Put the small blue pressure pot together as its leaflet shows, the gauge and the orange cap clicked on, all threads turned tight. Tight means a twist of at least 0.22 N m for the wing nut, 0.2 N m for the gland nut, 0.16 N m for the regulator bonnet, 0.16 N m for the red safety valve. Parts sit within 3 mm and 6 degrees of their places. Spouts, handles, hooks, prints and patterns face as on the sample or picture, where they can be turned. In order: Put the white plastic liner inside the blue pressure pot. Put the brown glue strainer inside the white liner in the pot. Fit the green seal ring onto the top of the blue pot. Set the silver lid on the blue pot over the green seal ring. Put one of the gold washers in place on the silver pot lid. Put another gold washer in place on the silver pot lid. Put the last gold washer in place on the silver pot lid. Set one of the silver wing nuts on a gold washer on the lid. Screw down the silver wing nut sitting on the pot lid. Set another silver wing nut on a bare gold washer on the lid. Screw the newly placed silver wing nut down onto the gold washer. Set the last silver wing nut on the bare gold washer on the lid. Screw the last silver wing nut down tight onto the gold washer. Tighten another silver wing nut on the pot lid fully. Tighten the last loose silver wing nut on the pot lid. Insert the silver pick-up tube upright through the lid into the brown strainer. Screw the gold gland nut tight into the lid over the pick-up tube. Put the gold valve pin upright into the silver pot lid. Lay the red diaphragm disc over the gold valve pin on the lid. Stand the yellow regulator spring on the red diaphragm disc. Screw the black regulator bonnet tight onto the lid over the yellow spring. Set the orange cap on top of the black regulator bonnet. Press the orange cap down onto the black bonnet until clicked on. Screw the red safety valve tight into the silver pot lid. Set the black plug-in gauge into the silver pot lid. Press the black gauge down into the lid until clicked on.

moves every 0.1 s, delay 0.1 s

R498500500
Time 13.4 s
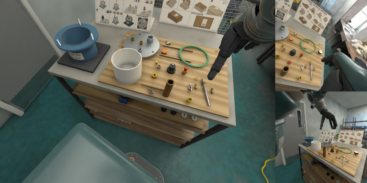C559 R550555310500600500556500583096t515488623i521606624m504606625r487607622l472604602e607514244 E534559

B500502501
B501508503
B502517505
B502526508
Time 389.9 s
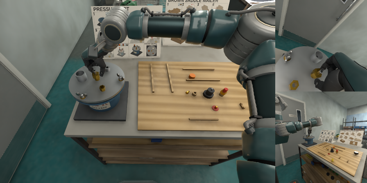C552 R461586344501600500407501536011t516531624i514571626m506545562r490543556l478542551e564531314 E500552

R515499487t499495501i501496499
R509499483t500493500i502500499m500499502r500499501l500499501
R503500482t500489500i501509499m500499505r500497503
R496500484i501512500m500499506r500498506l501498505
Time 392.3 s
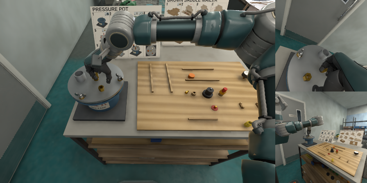C552 R464586335501600499407501536026t515516624i516571624m506544574r490540566l478539559e568530312 E500552

R487501508i498509501e487501504
R493501513i498509501e492503503
R499501516i498509500e497504502
R505501514i498505500
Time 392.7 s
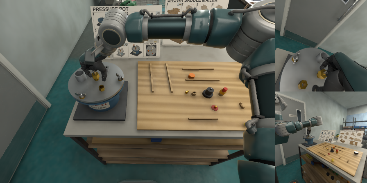C552 R460586339501600499407501536030t515516624i515580626m506544574r490540566l478539559e564530314 E500552

R509501510i499500500
R511499505i500497500
R512499500i501495500
R512500494i501493500
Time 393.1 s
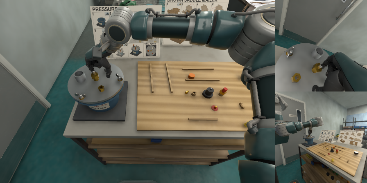C552 R464586343501600499407501536033t515516624i514584625m506544574r490540566l478539559e566531313 E500552

R510500489i501492500
R505500485i502490500
R500500482i503491500
R493501483
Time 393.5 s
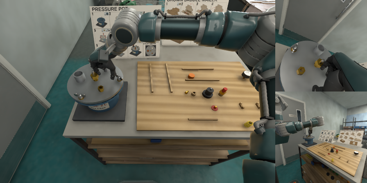C552 R468586339501600500407501537029t515516624i514576625m506544574r490540566l478539559e570531311 E500552

R488501486i502499500
R486501493i500503500e489497503
R486500498e488497503
R487500503i499507500e487500504
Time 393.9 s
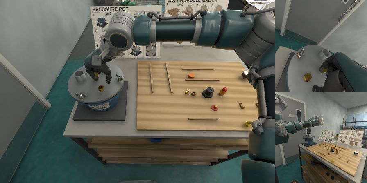C552 R463586335501600499407501536026t515516624i516570625m506544574r490540566l478539559e566529312 E500552

R488501508i498509501e488502504
R492501513i498510501
R498501515i498509501
R501500510i498505500
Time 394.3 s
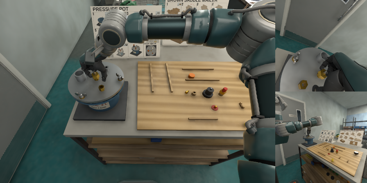C552 R460586339501600499407501536030t515516624i516580626m506544574r490540566l478539559e564530314 E500552

hold
Ri499498500
Ri501496500
Ri501494500
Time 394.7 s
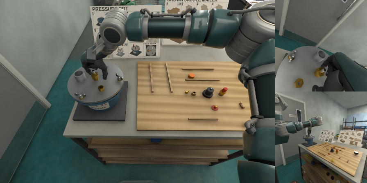C552 R460586340501600499407501536032t515516624i514582626m506544574r490540566l478539559e563530313 E500552

hold
Ri501494499
R501500501i501493499
R505500505
R510500506i501493500
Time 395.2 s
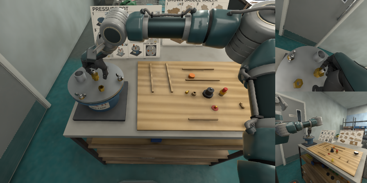C552 R460586341501600499407501536031t515516624i515580625m506544574r490540566l478539559e563530313 E500552

R514500503i501493500
R515500498i501492500
R513501492
R509501487i502490499
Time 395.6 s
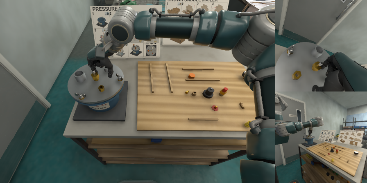C552 R466585342501600500407501537030t515516624i514578625m506544574r490540566l478539559e569531311 E500552

R503501483i502492499
R497501483
R492501487i500502500e496494500
R489501491i499505501
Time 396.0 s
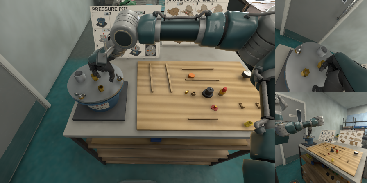C552 R466586336501600499407501536026t515516624i516571625m506544574r490540566l478539559e570530311 E500552

R486500495i499506501
R486499500i499507501
R486500506i499509501
R490500512i499510501
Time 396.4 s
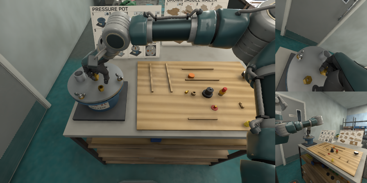C552 R461586336501600499407502536026t515516624i516572625m506544574r490540566l478539559e566529313 E500552

R495500515i498509500
R502500515
R507500512
R510499507i500499500
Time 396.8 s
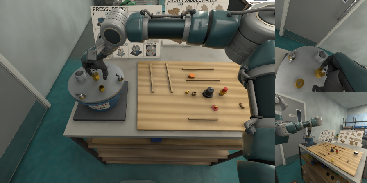C552 R461586341501600499407501536032t515516624i514582625m506544574r490540566l478539559e563531313 E500552

R512499503i501496500
R513500498i501494500
R512500492i501492500
R508500487i501490500
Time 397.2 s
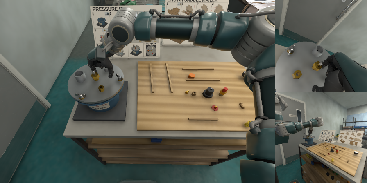C552 R466586342501600500407501536033t515516624i513584625m506544574r490540566l478539559e569532312 E500552

R503500483i502490500e505495497
R496500482i503492500
R490501484
R487501490i501500500
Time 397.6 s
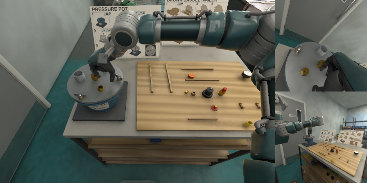C552 R466586336501600499407501536027t515516624i516573625m506544574r490540566l478539559e569530311 E500552

R486500496i500503500
R486500501i499506500
R487501505i499509501
R487501512i498511501
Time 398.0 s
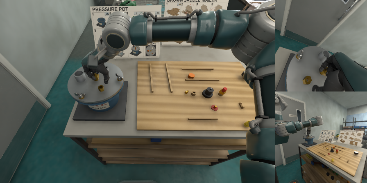C552 R461586336501600499407501536026t515516624i517570624m506544574r490540566l478539559e565530313 E500552

R485501519i497511501
R488502520500494500500i496513501
R494502509500483500500i499503500
R499499499501475500500i501497500
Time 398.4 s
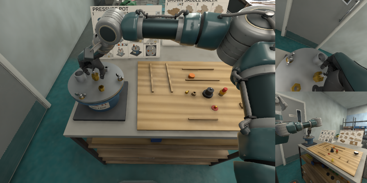C552 R457587342501600499403501525031t515516624i513581625m506544574r490540566l478539560e560535315 E500552

R499499496500472500500e491519505
R498500498500478500500i501497500
R498501499500489500500i501498500
Ri500499500
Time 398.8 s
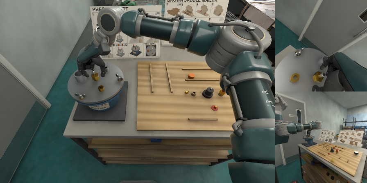C552 R456587342501600499400501495029t515516624i515577625m506544574r490540566l478539560e557541317 E500552

hold
hold
R499500499500508500500t500504500i500495500
R499500499500515500500
R499501499501517500500t500504500i500495500
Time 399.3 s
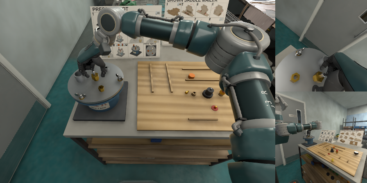C552 R457587341501600499400501498028t515517624i515576625m506544574r490540566l478539560e558541316 E500552

R499501499501518500500t500504500i500495500e504482496
R499500499500526500500i500495500e501468493
R499499499500534499500t500503500i500495500
R499499498500536500500t500503500i500495500
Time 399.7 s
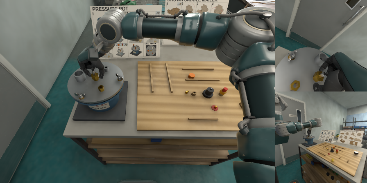C552 R457587342501600499404501529020t515522624i515569626m506544574r490540566l478539560e559531314 E500552

R499499498500533500500t500504501i499500500
R499500499500524500500t500504500
R499500499500512500500t500504500
Rt499505500
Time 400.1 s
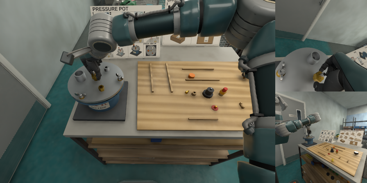C552 R457587342501600499429501570015t515526625i515568626m506544574r490540566l478539559e555519312 E500552

hold
R499500499500506500500t499500500i501498500
R498500499500518500500t501508498i502490498m500500499r500500499l501500499e486487497
R498500499500529499500t502520493i503478493m500500497r500500497l501500497
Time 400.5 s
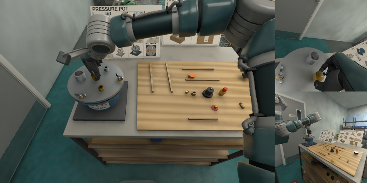C552 R457587342501600499432501574012t515528625i515568626m506544574r490540566l478539560e554518311 E500552

R498500498500537499500t504531487i505469487
R498499499501541500500t506532486i505469486m500500497r500500497
R500499500501542500500t509532486i506468486m500500497r500500497l500500498
R501499500501542500500m500500497l501500498e466508502
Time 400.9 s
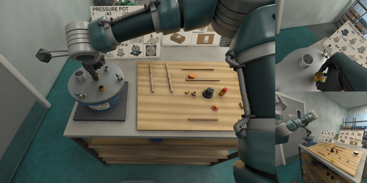C552 R457588342501600499477501597009t509530624i515565625m506544571r490540563l479539557e542512310 E500552

R501499500500543499500t514532486m500500497r500500497l501501498e470528510
R502500499500539499500t516533486m500500497r500500497l500501498e475536512
R503500498500532499500e479536510
R504500497500522500500t522533486i504472487m500500497r500501497l500500498
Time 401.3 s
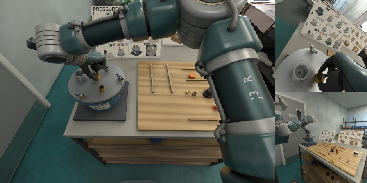C552 R457587342500600500536500593008t503530623i517563625m506544567r490540560l479540554e530521312 E500552

R504500496500511500500e493511502
Rt526534486m500500497l500501498e497505501
R503500497499502499500
Rt527533486m500501498r499501499
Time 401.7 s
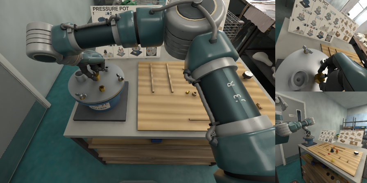C552 R457587342500600501553499585007t501531622i518562625m506544564r490541557l479540552e527527313 E500552

Rt528534485
Rt516518496i500484495r500501500
Rt499500500i500499500m500499501r501499500
Rt499499500i500501500
